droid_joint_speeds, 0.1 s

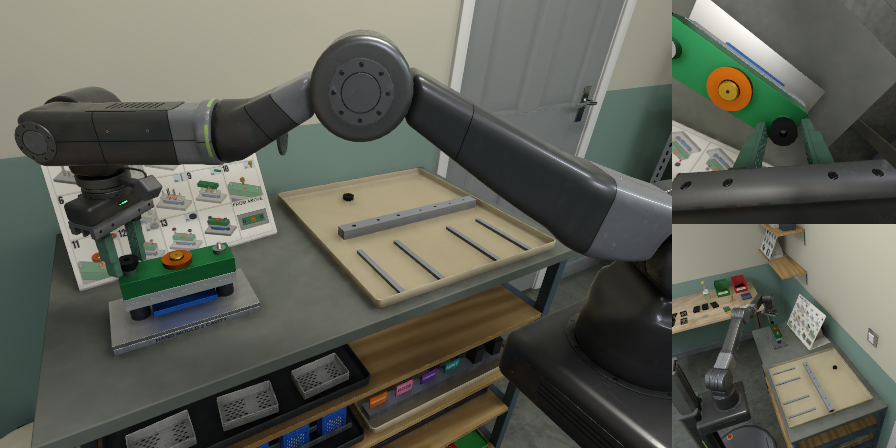R joints -59 74 19 0 87 -164, 511 614 131, 0 0 -100, -68 74 0, 39. Torso joints 539. Base. Camera -113 575 499, 77 -42 -48, -46 -89 3

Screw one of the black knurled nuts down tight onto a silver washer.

[-0.01, 0.00, 0.02, -0.04, -0.01, -0.01, 1.00, 0.000, 0.000, 0.000, 0.00]
